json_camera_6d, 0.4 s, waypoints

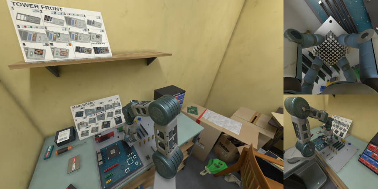R -80 328 727, 0 87 49, -66 -36 65, 45, tips 0 -32 156, 32 0 157, 0 32 157, -32 0 157. Base. Camera 739, 0 -88 -48
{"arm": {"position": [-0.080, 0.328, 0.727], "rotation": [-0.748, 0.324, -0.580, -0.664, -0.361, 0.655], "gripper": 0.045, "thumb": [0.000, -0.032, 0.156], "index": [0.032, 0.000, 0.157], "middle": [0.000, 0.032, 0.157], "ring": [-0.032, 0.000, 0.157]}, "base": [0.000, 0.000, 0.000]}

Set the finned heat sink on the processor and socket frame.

{"arm": {"position": [-0.174, 0.353, 0.686], "rotation": [-0.833, 0.270, -0.483, -0.553, -0.405, 0.728], "gripper": 0.030, "thumb": [0.000, 0.000, 0.139], "index": [-0.014, 0.000, 0.126], "middle": [0.000, -0.014, 0.126], "ring": [0.015, 0.000, 0.126]}, "base": [0.000, 0.000, 0.000]}
